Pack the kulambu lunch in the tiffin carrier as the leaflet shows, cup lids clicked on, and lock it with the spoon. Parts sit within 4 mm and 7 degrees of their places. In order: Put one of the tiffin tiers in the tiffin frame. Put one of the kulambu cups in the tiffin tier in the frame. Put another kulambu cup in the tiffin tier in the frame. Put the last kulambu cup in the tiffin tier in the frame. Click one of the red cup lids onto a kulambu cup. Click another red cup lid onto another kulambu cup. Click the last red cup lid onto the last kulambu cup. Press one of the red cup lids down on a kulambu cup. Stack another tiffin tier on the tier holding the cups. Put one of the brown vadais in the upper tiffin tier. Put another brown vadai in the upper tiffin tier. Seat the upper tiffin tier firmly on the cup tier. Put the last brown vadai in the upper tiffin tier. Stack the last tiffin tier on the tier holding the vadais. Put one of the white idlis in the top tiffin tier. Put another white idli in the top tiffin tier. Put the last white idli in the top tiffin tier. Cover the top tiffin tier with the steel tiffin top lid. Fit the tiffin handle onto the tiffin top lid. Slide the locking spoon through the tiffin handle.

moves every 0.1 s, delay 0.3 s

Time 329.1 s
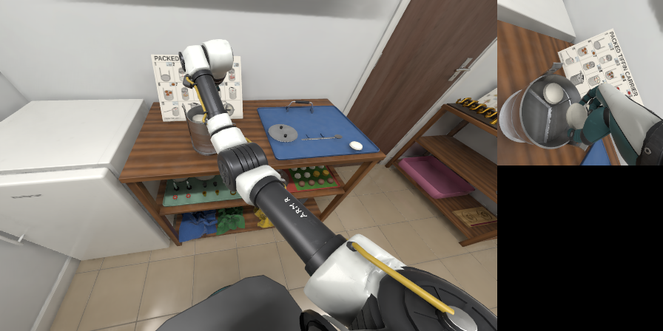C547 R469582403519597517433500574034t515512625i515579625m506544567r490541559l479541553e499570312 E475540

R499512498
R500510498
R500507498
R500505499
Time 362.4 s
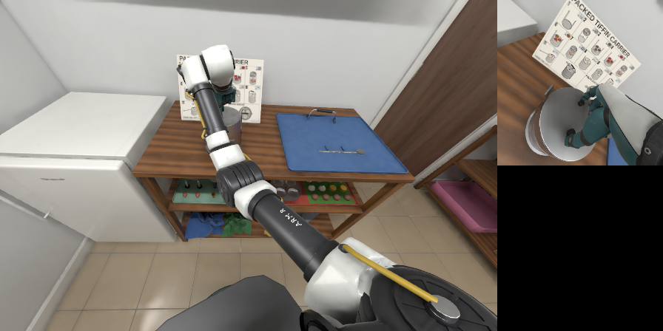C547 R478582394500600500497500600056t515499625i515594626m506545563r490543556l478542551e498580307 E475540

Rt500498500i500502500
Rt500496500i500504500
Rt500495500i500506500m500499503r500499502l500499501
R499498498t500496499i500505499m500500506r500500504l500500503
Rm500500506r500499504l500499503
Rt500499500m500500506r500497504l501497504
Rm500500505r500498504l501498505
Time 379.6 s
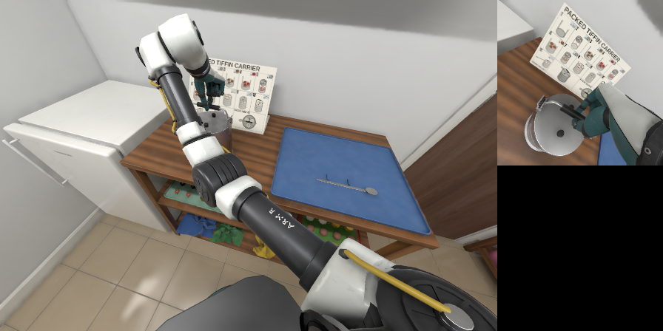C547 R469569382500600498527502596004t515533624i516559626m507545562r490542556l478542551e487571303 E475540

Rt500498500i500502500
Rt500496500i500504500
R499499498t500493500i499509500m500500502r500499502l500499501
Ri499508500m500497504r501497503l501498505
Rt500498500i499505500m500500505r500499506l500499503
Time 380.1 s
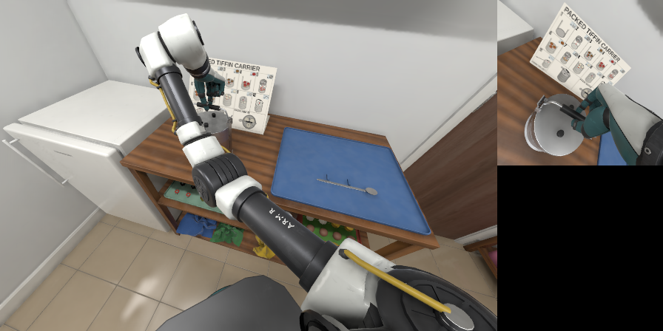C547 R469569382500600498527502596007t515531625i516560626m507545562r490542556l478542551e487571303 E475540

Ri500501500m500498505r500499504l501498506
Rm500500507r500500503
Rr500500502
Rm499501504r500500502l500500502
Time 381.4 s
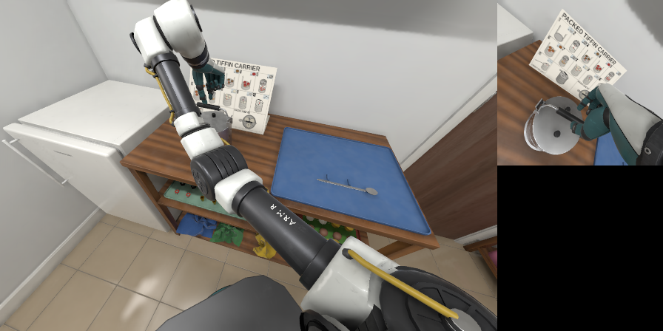C547 R469562382500600498527502596014t515526624i515568626m506543574r490540566l478539559e487564304 E475540

R499499499
hold
hold
Rt500499500i500501500
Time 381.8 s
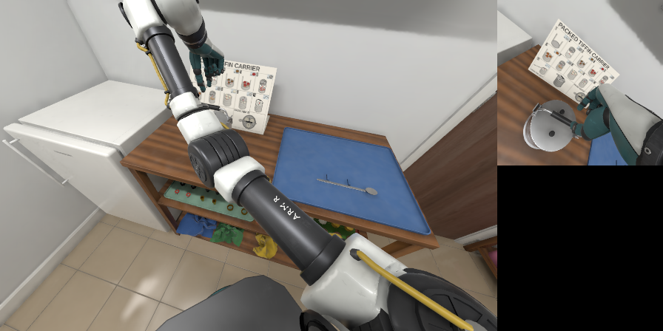C547 R469553382500600498527502596014t515526624i515568626m506543574r490540566l478539559e487557306 E475540

Rt500491502i499510502
Rt499478502i499523501
Rt500471500i500529499
Rt500471497i501526496
Ri501516496
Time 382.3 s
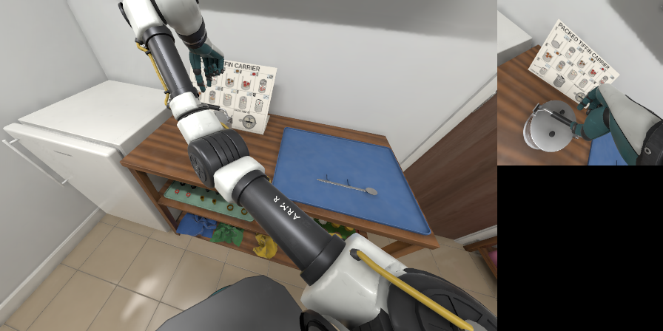C547 R469553382500600498527502596015t515526624i515569626m506543574r490540566l478539559e487557306 E475540

hold
hold
Ri500501500
hold
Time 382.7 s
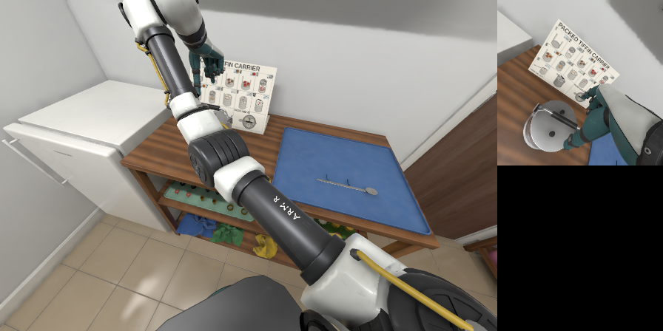C547 R469553382500600498527502596067t515491624i515603624m506543574r490540566l478539559e487557306 E475540

hold
hold
hold
hold
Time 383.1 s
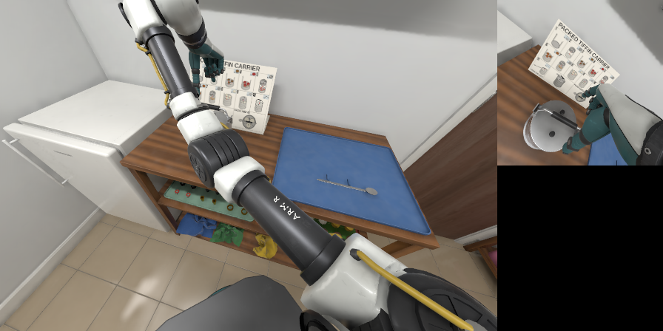C547 R469553382500600498527502596071t515488623i515606623m506543574r490540566l478539559e487557306 E475540

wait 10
R504493505501496500500t500514501i500486502
R510490512501492500500t501516500i500483500
R520497516502487500500t500514498i500485497
R528508514503483500500t500509493i500488487
R531515508504482500500t501511486i501488484
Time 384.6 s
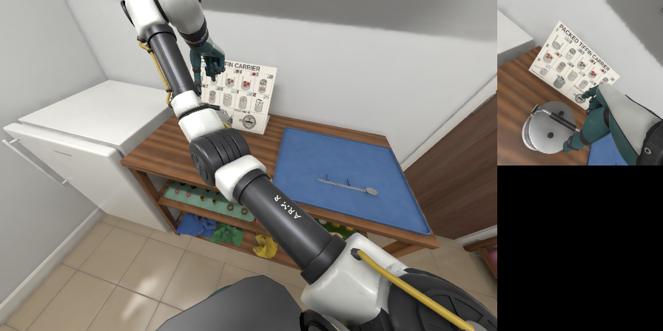C547 R470552384500600499524501597060t515495624i515598625m506543574r490540566l478539559e488557306 E475540

R530515501505482500500t501510485i501490487
R527515495505481500500t501511489i501491494
R525514491505481500500t501512495i501491499
R523513489504482501500i501488500
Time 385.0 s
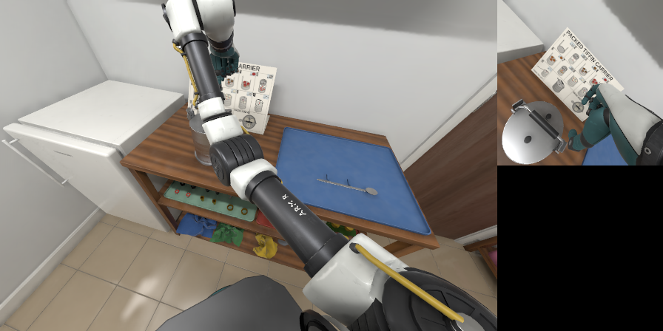C547 R481556389500600503500497600033t516512614i516578611m506543574r490540566l478539559e495563311 E475540

R522513488504482502500t501510500i501495500
R522513487504481502500t500506500i500495500
R521512487504481502500t500505500i500498500
R520511486503482502500t499495499i500497499
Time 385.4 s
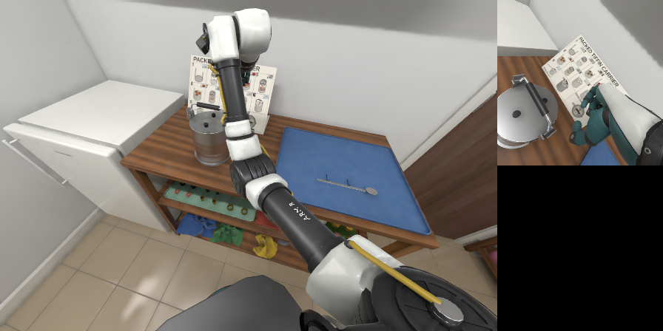C547 R492562386497599510473490596015t517525607i517566608m506543574r490540566l478539559e505578312 E475540

R519510486503482502500t500502497i502491496m500500498r500500498l501500499
R518510485502481502500t500500499i500499499m500500501r500500501l501500500
R518510485502481503500t501506498i501495498m500500499r500500499l501500499
R518510484501481503500t500501501i499504502m500500501r500500501l500500501
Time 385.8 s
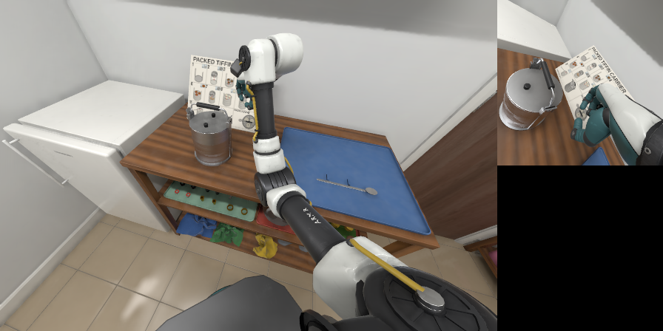C547 R500568381492599514449483584011t517528606i518563608m506543574r490540566l478539559e521589313 E475540

R517510484501481502500t500501500i500499500l499500500
R516509484500481502500t500499502i499504502l500500501
R516509484500481502500
R516508484499481502500
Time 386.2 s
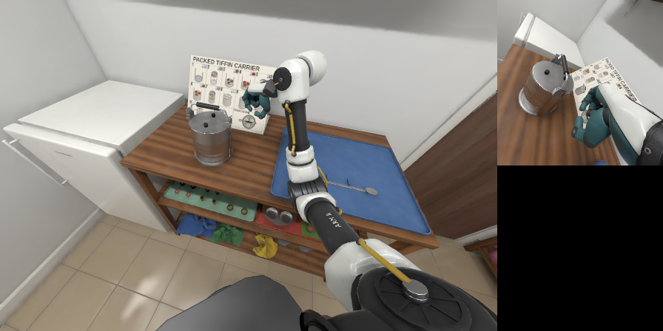C547 R508573375485598514428480567005t517532605i518561607m506543573r490540565l479539559e545596312 E475540

R515508485499481502500
R515508485499481501500
R515509484499481500500
R515509484499481499500
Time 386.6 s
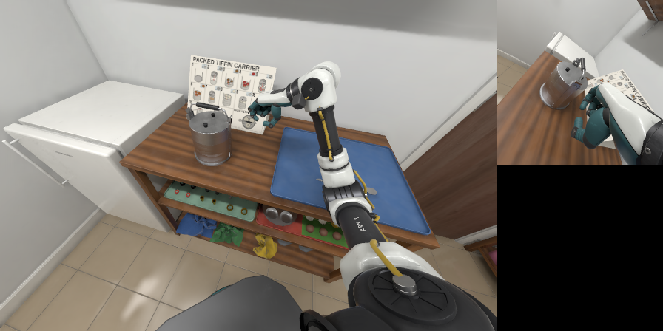C547 R514578368481598510413478544007t517531607i518563608m506543574r490540566l479539560e568594307 E475540

R515509484499481499500
R514509483499481498500
R514509482500481497500
R514509482500482497500
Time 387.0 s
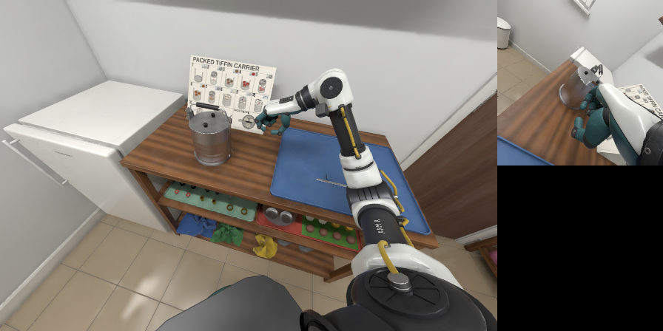C547 R520582362480598504404480518007t517531607i518563608m506543574r490540566l479539560e582588303 E475540

R514509481500482497500
R513509481500481496500
R513510480501481496500
R513511480501482496500
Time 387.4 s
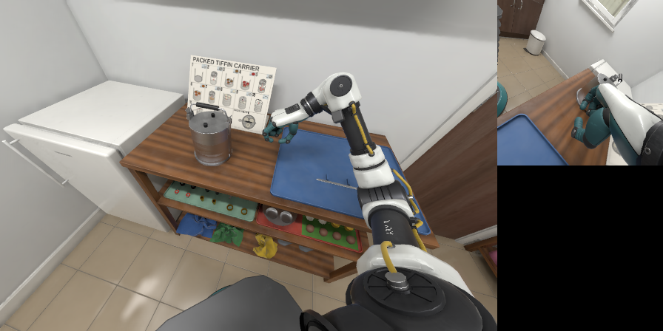C547 R526587354483599498402483491007t517531607i518563608m506543574r490540566l479539560e587585300 E475540

R514512479501482495500
R514512478502481495500
R514513476502481495500
R514515475502482496500
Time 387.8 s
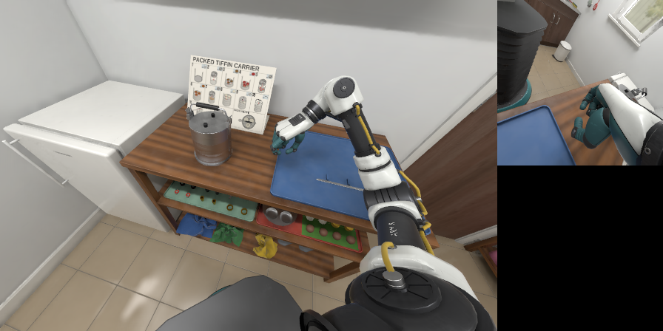C547 R532592346490599496407489465007t517531607i518563608m506543574r490540566l479539560e590584298 E475540

R514518474502482497500
R514521474502482497500
R513524476502483498500
R509524482501486498500
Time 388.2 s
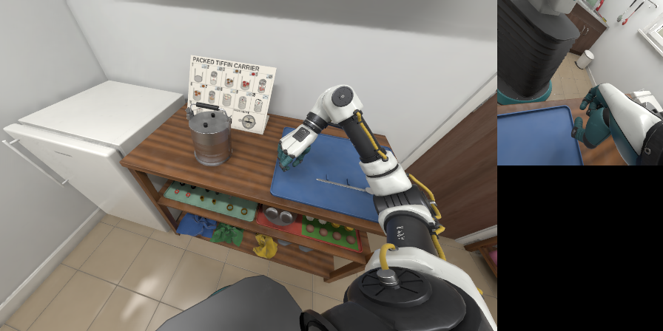C547 R539599337497600498420496441007t517531607i518563608m506543574r490540566l479539560e595583294 E475540

R505520489501490499500
R501511495
hold
R499498499500500500500
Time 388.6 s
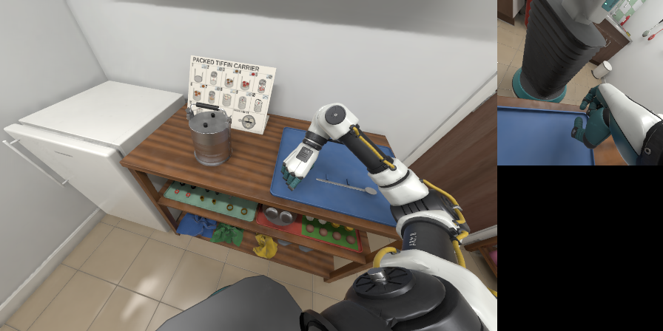C547 R543609329500600500435500424007t517531607i518563608m506543574r490540566l479539560e601580289 E475540

hold
hold
hold
B499498501
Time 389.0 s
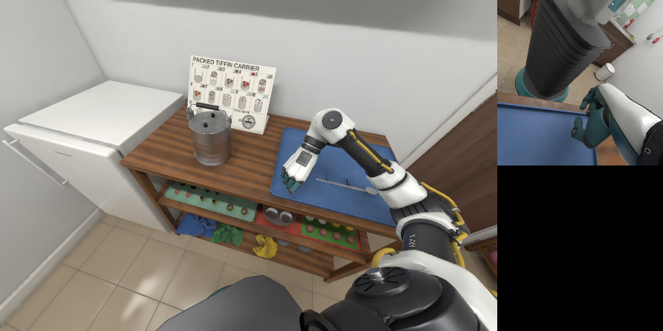C547 R544611328500600500437500422007t517531607i518563608m506543574r490540566l479539560e602581287 E475540

B496495503
B494491506
B492488508
B489484510
B486481512
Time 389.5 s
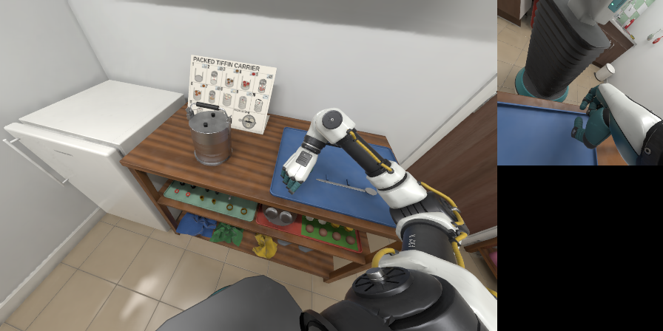C547 R544611328500600500437500422007t517531607i518563608m506543574r490540566l479539560e602581287 E475540

B484478514
B483475516
B481472518
B479469519
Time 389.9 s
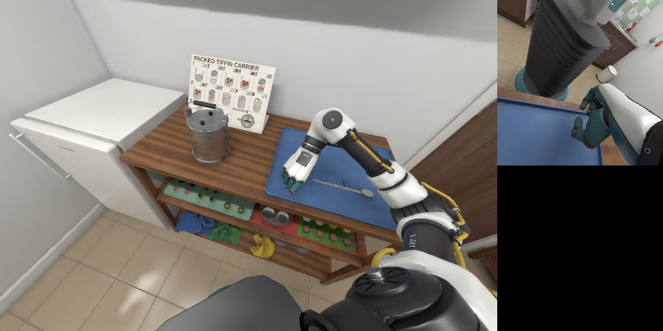C547 R544611328500600500437500422007t517531607i518563608m506543574r490540566l479539560e601581287 E475540

B477467521
B477465522
B475463523
B474462524
